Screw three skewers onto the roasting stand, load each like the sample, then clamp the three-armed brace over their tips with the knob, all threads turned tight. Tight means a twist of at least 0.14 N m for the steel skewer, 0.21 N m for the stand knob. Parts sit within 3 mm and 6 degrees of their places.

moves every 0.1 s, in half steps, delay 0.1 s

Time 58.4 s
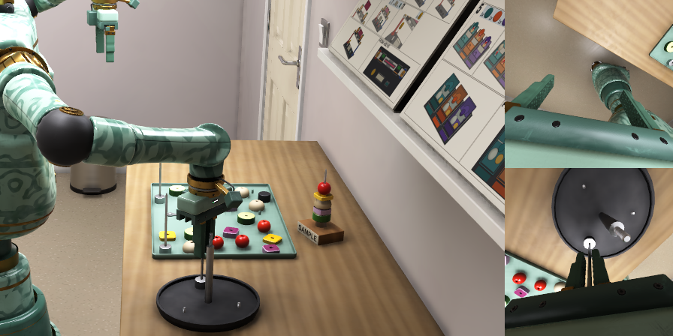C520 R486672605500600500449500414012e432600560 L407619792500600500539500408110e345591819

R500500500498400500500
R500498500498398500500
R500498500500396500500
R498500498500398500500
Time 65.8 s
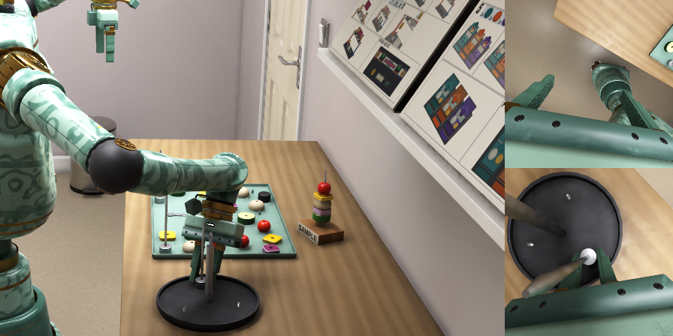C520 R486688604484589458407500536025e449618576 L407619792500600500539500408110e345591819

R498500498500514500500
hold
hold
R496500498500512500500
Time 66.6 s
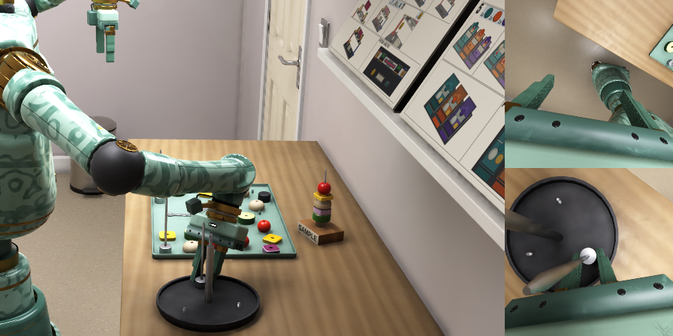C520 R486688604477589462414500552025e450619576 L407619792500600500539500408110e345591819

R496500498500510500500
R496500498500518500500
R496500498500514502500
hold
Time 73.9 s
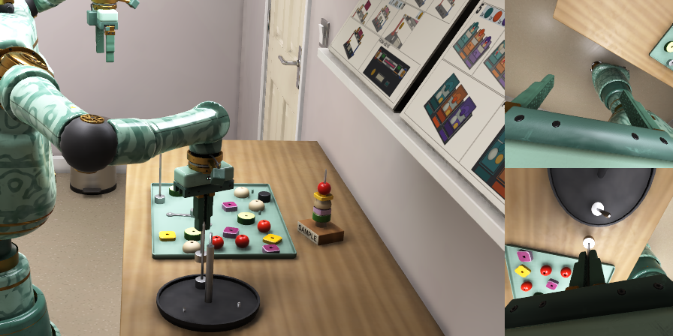C520 R488666617500600501422500438004e439604564 L407619792500600500539500408110e345591819

R557492416498456498500
R548492415498456498500
R540492415500460498500
R535496418500462498500
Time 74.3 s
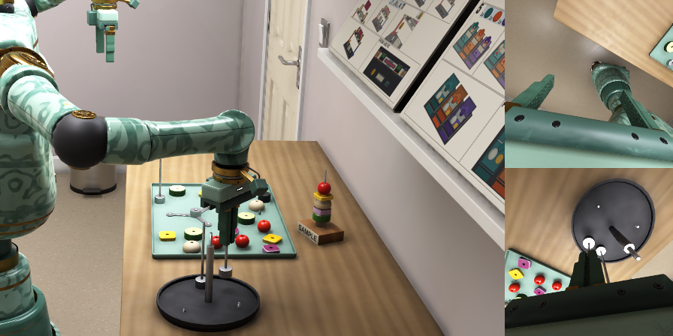C520 R498665601500600500443500418004e437603563 L407619792500600500539500408110e345591819

R529500426498464498500
R521510449498476498500
R512518471498488500500
R503514490498494500500
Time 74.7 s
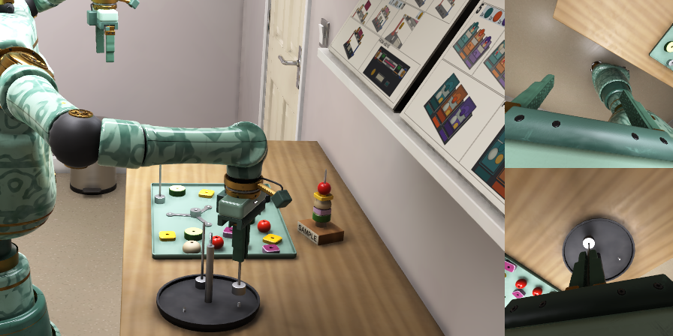C520 R504666587500600500462500408004e436602562 L407619792500600500539500408110e345591819

hold
R498498500
hold
hold
R500504500502500500500
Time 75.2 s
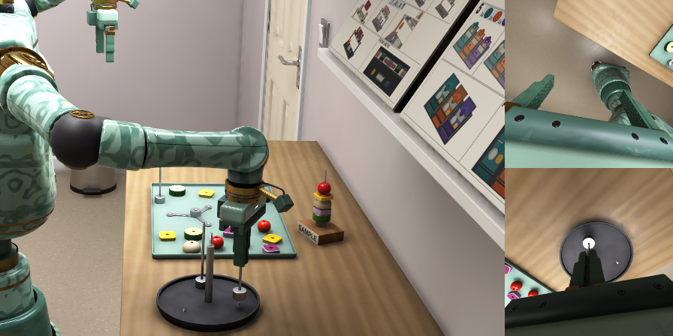C520 R504667586500600499463500407004e437602563 L407619792500600500539500408110e345591819

R500508500
R500510500
R500510500
R500510500
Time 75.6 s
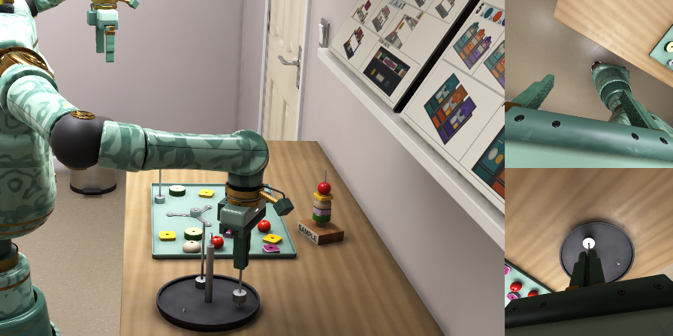C520 R504669586500600500463500407004e437603563 L407619792500600500539500408110e345591819

R500508500
R498508500
hold
R500502500
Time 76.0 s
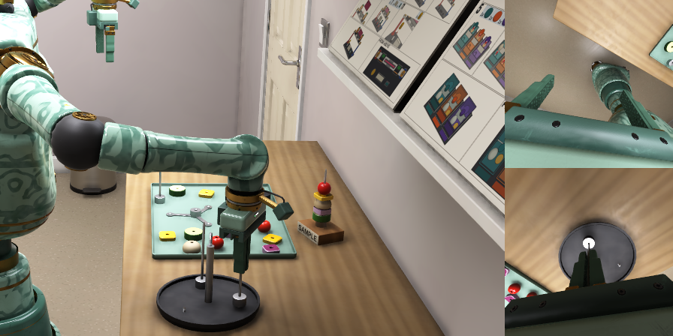C520 R504671586500600500463500407004e437603563 L407619792500600500539500408110e345591819

hold
hold
hold
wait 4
R500498500504546500500
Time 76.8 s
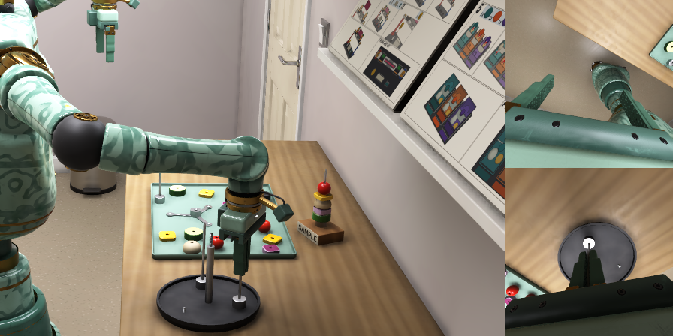C520 R504671586500600500463500407004e437603563 L407619792500600500539500408110e345591819

R500498500504592500500
R500498500502604500500
R500498500504606502500
R498498500504606500500
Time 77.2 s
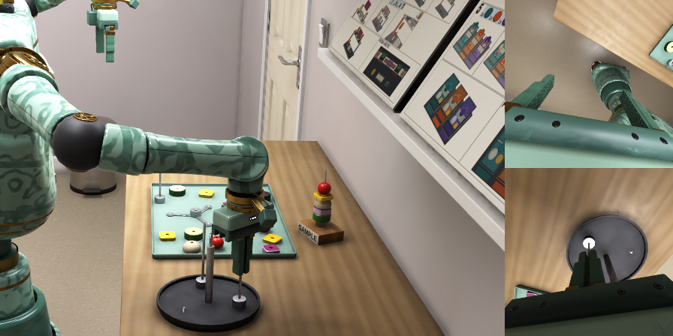C520 R504671586500600500420500440004e437604563 L407619792500600500539500408110e345591819

R498498500502606500500
R498498500502606502500
R498498500502604502500
R498498500502606502500
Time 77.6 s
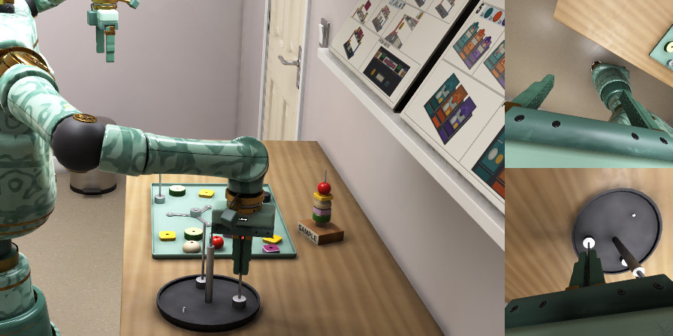C520 R504671586500600500401500517004e437604563 L407619792499600500539500408110e345591819

R498498500502608502500
R498498500502606502500
R498498500502600502500
R498498500502562502500
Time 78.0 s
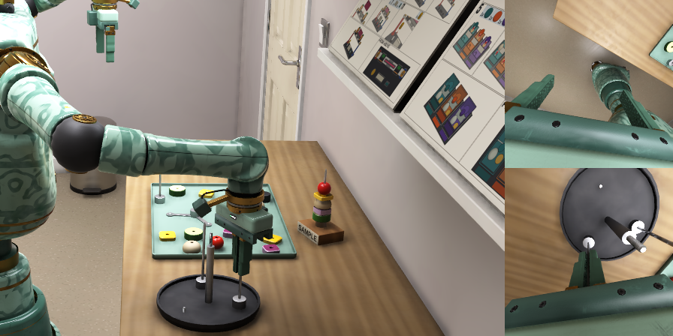C520 R505671586501600500444500583004e437604563 L407619792500600500539500408110e345591819

hold
hold
hold
R498498500502458502514
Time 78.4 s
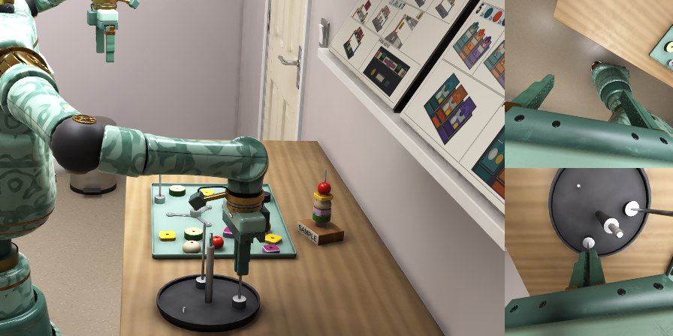C520 R505671586501600500469500595004e437604563 L407619792500600500539500408110e345591819

R498498500502414500508
R498498500500400500500
R498500500500398500500
R500500500500398500500
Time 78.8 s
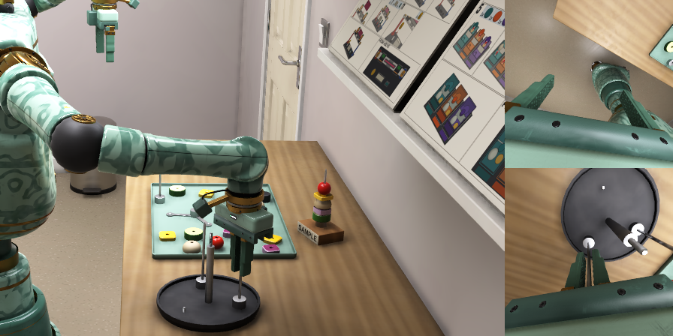C520 R504671586500600500426500567012e437604563 L407619792500600500539500408110e345591819

R500500500500398498500
R498500500500398498500
R498498500500400498500
R500498500500398498500
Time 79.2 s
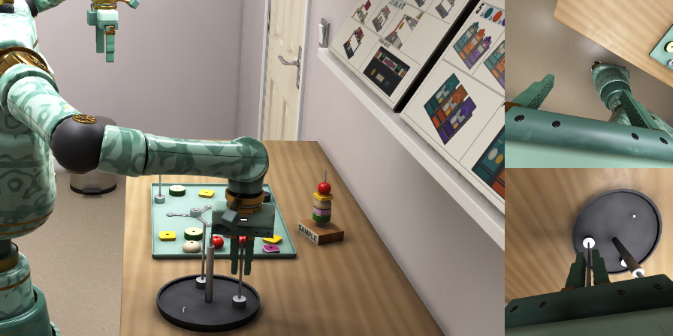C520 R504672586500600500400500495012e437604563 L407619792500600500539500408110e345591819

R500500500500398498500
R500500500500398498500
R500498500500398498500
R500498500498400498500
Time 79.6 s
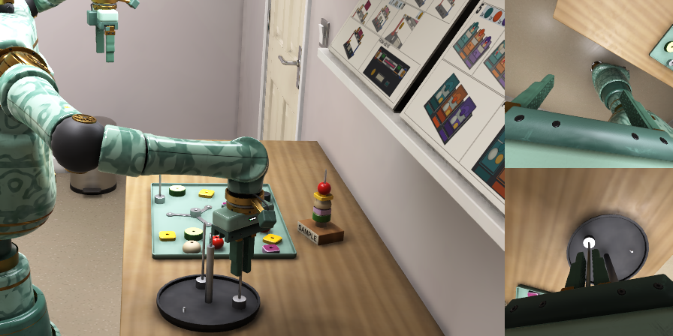C520 R504671586500600501433501426012e437604563 L407619792500600500539500408110e345591819

R500500500498398498500
R498500500500398500500
R498498500500398500500
R500498500500398498500
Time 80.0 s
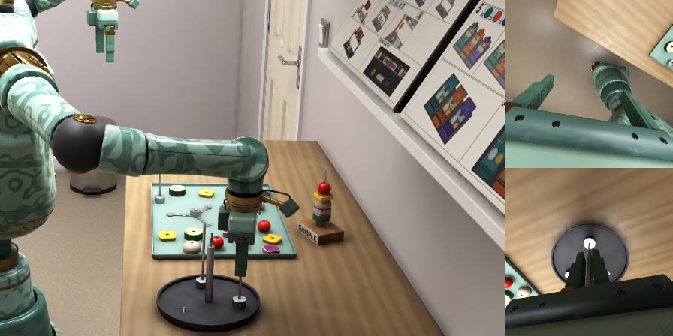C520 R504671586500600500504500400012e437604563 L407619792500600500539500408110e345591819

R500500498500398498500
R500500498500398498500
R500498500500398500500
R498498500500400500500
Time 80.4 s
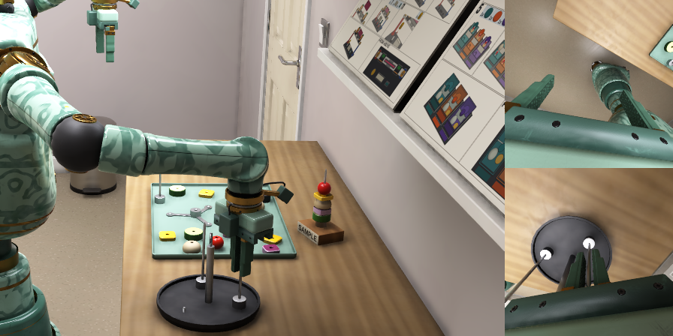C520 R504671586500600500574500433012e437604563 L407619792500600500539500408110e345591819

R498500500500398498500
R500500500500398498500e500490498
R500498500500398500500
R500498500500400500500
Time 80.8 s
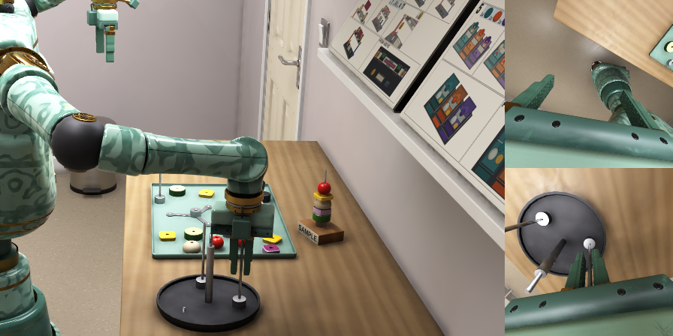C520 R504672586500600500600500504012e437603563 L407619792500600500539500408110e345591819

R498502500500398500500
R500500500500398498500
R500498500500406498500
R498498500500438500500
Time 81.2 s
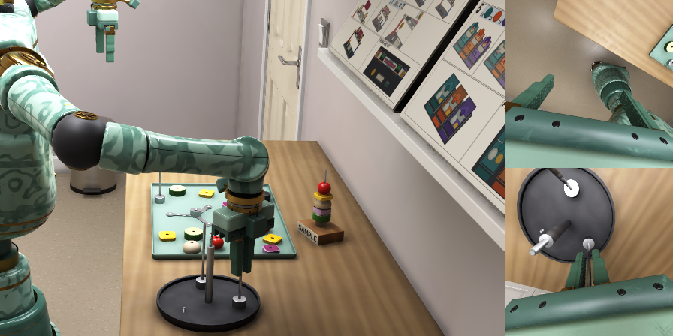C520 R504671586500600501561499579012e437603563 L407619792500600500539500408110e345590819

R498498500500482500487
R500500500500538500500
R500500500500582502500
R500500500502600500500
